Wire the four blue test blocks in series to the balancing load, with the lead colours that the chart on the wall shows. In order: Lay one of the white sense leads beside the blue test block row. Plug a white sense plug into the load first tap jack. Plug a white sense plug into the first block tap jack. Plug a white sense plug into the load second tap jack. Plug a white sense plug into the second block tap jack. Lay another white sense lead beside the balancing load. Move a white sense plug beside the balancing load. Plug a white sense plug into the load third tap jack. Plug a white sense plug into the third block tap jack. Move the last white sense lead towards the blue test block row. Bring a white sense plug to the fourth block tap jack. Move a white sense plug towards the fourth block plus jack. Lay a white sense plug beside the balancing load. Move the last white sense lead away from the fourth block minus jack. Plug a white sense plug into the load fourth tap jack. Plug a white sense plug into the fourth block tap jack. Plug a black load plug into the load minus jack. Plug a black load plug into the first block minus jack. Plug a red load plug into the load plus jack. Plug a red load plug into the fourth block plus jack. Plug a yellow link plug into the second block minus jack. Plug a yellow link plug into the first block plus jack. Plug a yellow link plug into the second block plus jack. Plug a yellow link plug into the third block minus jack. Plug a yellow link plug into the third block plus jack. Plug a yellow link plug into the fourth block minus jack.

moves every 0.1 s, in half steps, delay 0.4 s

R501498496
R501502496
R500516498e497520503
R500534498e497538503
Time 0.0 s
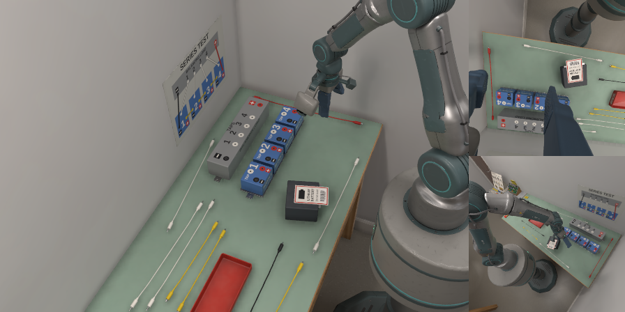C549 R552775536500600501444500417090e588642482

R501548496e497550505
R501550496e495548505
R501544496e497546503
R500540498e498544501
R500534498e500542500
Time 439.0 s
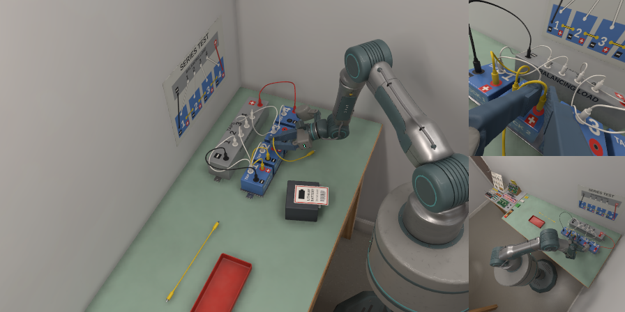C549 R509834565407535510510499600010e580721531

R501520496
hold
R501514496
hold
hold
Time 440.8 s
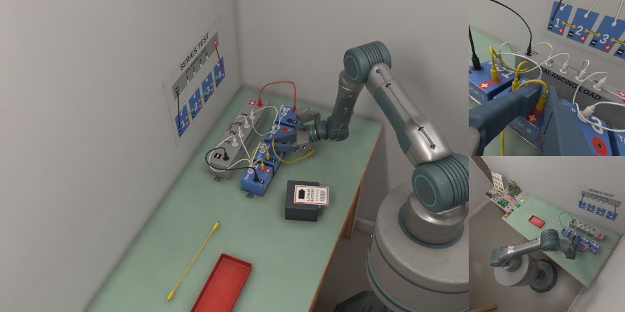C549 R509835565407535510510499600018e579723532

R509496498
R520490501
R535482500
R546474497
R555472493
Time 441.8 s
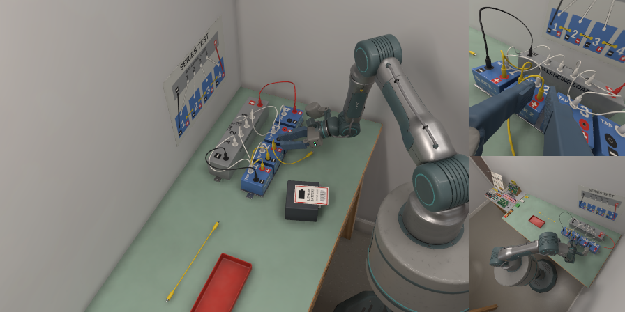C549 R520831564407535510510499599022e586718533

R542512496543486442500
R544514496541482440500
R544516496537476439500
R543520494531472438500
R540526495525470438500
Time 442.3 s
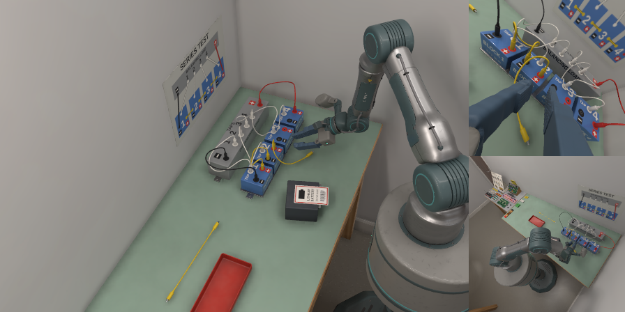C549 R533830563423559524504467594026e590702527

R538530497521466439500
R531536499513468446500
R524546504506474458500
R513552507502484474500
R504550509501494488500
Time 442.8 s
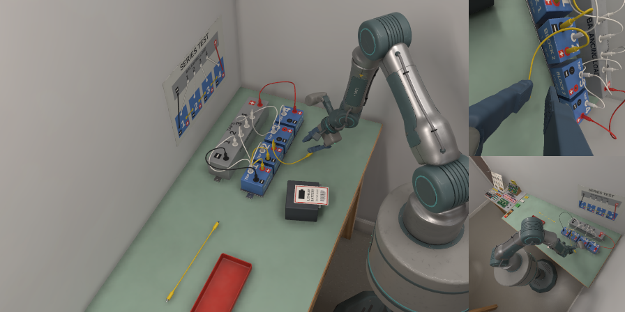C549 R544836563455584530460451577026e584691519

R499534506
R498514501
hold
hold
R500496498500500500500
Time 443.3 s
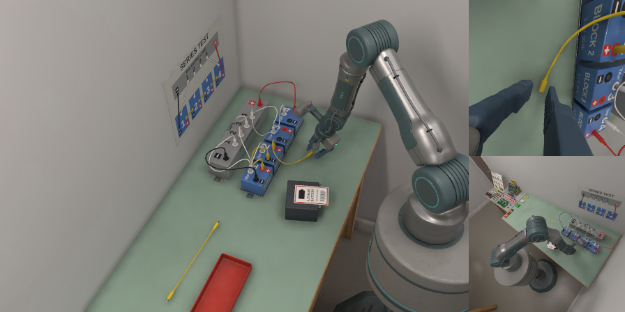C549 R547848565474592528437462567026e577698520

hold
hold
hold
R489510495500504500492
R479522495500508500500
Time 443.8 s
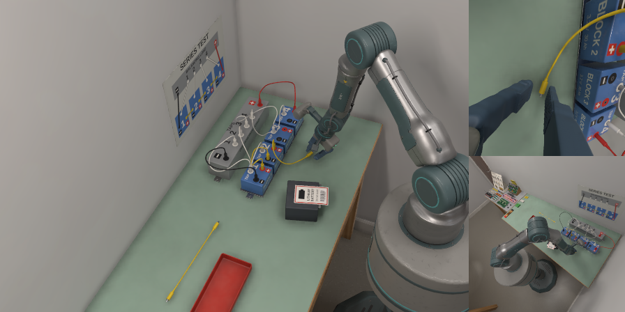C549 R547849566474592528437462567026e577700521

R479528495
R490522500500504500495
R498522501
R498524501
R498516501
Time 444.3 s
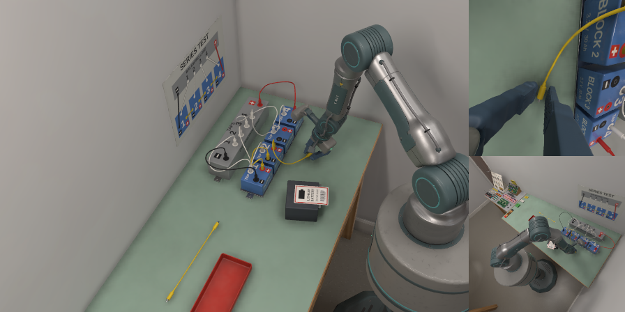C549 R544853565475592529439462570018e574702521

R496512501502500500496
hold
R496510501502498500497
hold
R498510501500500500500
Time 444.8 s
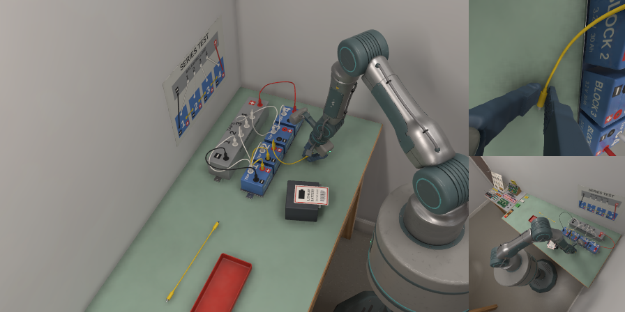C549 R544857566476593529440462570009e572707522

hold
hold
R495480503
R493450504501502504500
R488424505505514524500
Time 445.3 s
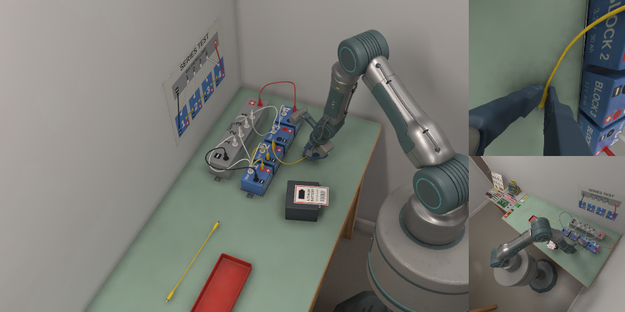C549 R544857566475592529440462570007e572707522

R485420503504528544500
R480432506498536561500
R475444509492536568500
R473452508485534571500
R469454509481530572500
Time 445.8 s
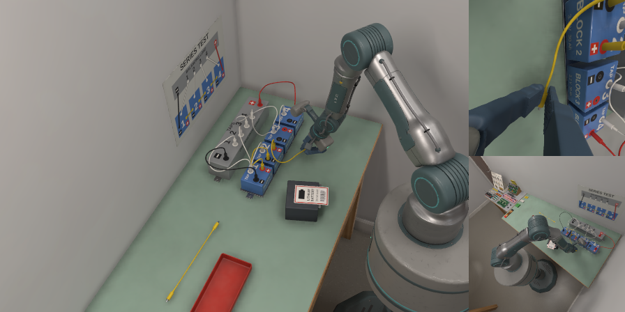C549 R541847567468589533449455573007e574700520

R469456509476524574500
R467458511476518574500
R465464510472510576500
R462468512470504575500
R462474514470496573500
